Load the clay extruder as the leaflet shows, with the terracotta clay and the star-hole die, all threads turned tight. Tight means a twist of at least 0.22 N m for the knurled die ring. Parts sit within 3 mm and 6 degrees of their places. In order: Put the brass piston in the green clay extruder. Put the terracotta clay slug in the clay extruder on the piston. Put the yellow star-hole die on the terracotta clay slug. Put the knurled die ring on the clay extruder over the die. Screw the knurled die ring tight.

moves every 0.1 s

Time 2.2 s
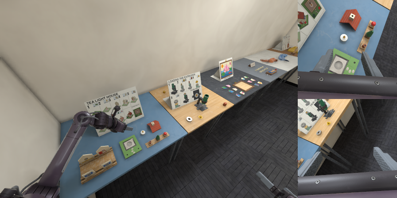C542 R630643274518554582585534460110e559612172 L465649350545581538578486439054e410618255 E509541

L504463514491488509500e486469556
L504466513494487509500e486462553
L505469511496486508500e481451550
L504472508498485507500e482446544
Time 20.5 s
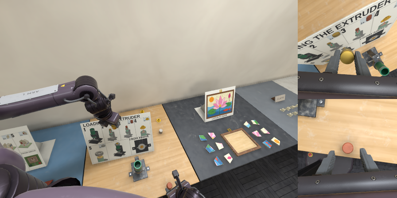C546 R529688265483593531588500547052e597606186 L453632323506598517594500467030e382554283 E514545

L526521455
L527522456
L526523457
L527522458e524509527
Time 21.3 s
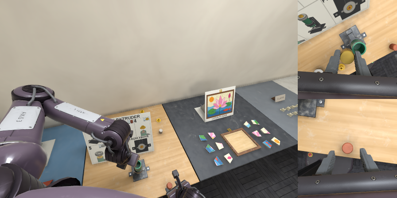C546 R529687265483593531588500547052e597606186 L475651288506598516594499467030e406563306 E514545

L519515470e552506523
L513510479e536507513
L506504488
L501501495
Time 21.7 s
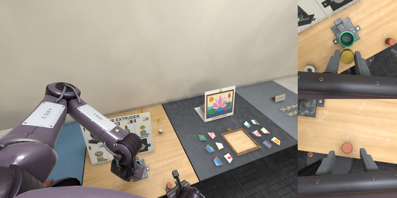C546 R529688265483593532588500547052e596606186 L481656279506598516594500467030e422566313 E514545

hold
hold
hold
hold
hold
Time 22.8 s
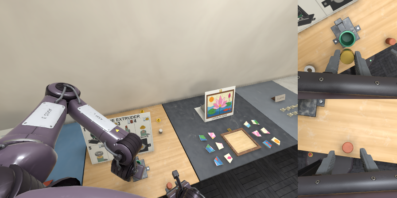C546 R529687265483593532588500547052e597606186 L481657279506598516594499467030e423566313 E514545

L501499505
L503500510
L504501513500500501500
L504501515
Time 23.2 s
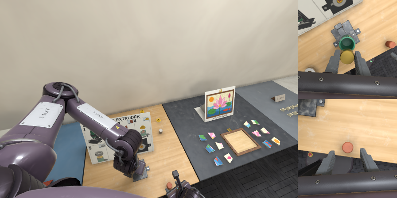C546 R529687265483593532588500547052e597606186 L482657282506599516594500467030e422565313 E514545

L504502513
L502503508
L501504503
L500506500
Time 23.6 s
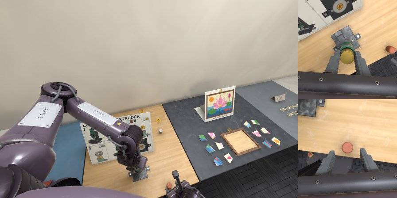C546 R529687265483593531588500547052e597606186 L484659288505599516594500467030e420565312 E514545

L499508499
L499510499501500500517
L500507499
hold
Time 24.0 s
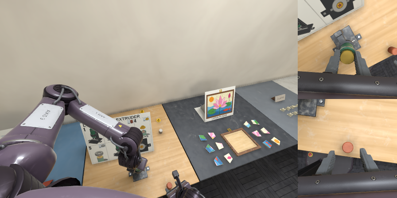C546 R529687265483593532588500547052e597606186 L484663288505598517594501467032e421567312 E514545

L500500499
hold
hold
hold
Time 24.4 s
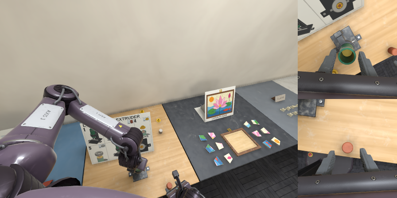C546 R529687265483593531588500547052e597606186 L484663288505598517594501467047e421567312 E514545

hold
hold
R498506502e500503508 L499492499
R497513505e501506515 L499484498
R496516506e501507518 L499477498
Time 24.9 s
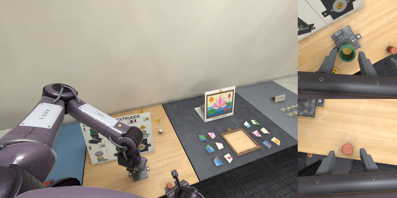C546 R528691266483593531588500547052e597607189 L483660287505598517594501467047e421566312 E514545

R496516505e501507517 L500472498e504477505
R498512504501500499500 L499474498e507471507
R499508502 L499480497e508473506
L499489497e506484502
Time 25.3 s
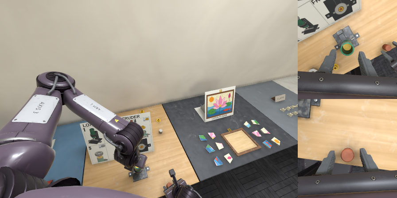C546 R527696268484593532588499547052e597610194 L483649287505598517594501467047e423555314 E514545

R499500499 Le502494501
hold
hold
hold
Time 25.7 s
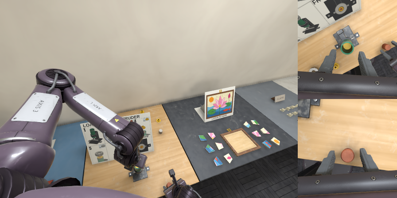C546 R527697269484593532588499547052e597610194 L483649286505598517594501467047e424554314 E514545

L500499499
R500500499500500500493
hold
hold
hold
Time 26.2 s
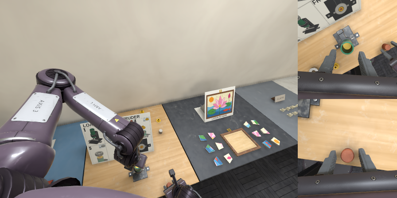C546 R527697269484593532588499547045e596610194 L483648286505598517594501467047e424554314 E514545

R499499499500500500493
hold
R500500499500500500493
R500500499
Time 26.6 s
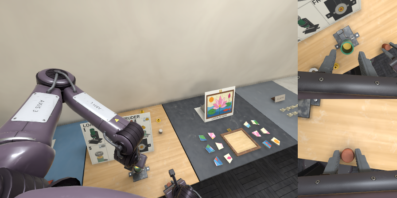C546 R527697269484593532588499547032e596610194 L483649286505598517594501467047e424554314 E514545

R500499499500500500493
hold
R499500499500500500493
R499500499
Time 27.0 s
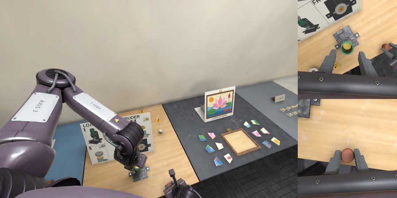C546 R527697268484593532588499547028e596610194 L483649286505598517594501467047e424554314 E514545

R499499499500500500493 L497502497500502500500
R500499499500500500504 L493505493500503499500
R499496499 L488511489501506499493
R498489499 L484519485503511498500
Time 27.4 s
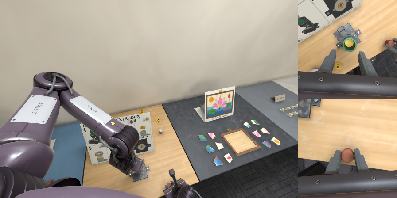C546 R527697268484593532588500547028e596610194 L480651284507598517592500462047e421556313 E514545

R493479499500499500500 L482526482503513497500e465523483
R485469501500497500500 L484529482502512497500e453529473
R476463503500497500500e497505509 L486528483502511498500e449526465
R469460505500497500500e493509517 L487525484502509498495e454517463
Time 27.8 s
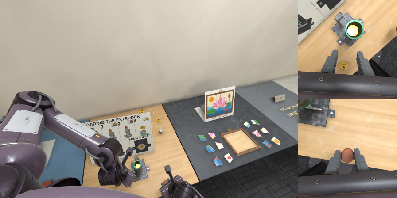C546 R519681270482593531586500550028e597610195 L473665276514597519583499444035e403567303 E514545

R466460506500496500500e485515515 L489522486502507498500e463509467
R466460505500496500500e477518512 L490520486502506498500e473504474
R467460506500497500500e470520510 L491519486502506498500e482504480
R466461507500496500500 L490519485502506498500e488508483
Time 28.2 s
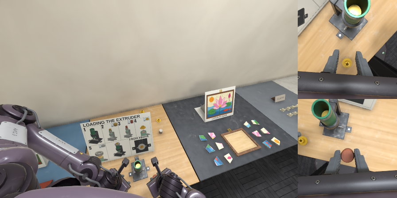C546 R504663273481593530583500555028e589617202 L468674269517597520577499436035e391571291 E514545

R465466510500496500500 L488522481502507498500e491513484
R464474513500497500500 L485527476502508498500e493519482
R470483513500498500500 L485528476502508498500e495521481
R480491509500498501500 L488527479502508497500e496519483
